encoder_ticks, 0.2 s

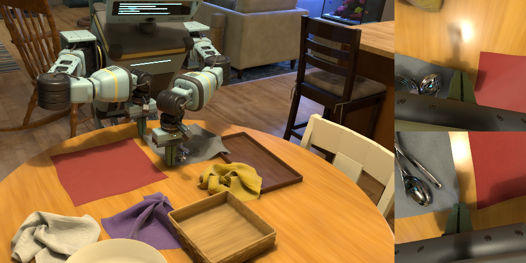R joints 125 33 -96 139 86 -86 104, 327 -106 23, 1 0 -100, 3 -100 0, 2. L joints 125 -10 -95 55 93 -86 63, 560 -104 26, 0 0 -100, -5 -100 0, 2. Torso joints 290. Base. Camera 1531 -611 717, -75 47 -47, 51 86 5
3471,2426,956,3624,3023,1070,3227,2,3468,1931,964,2679,3109,1074,2764,2,290,0,0,2048

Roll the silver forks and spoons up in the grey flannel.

3474,2430,951,3630,3021,1073,3250,3,3466,1922,965,2661,3108,1072,2779,3,290,0,0,2048
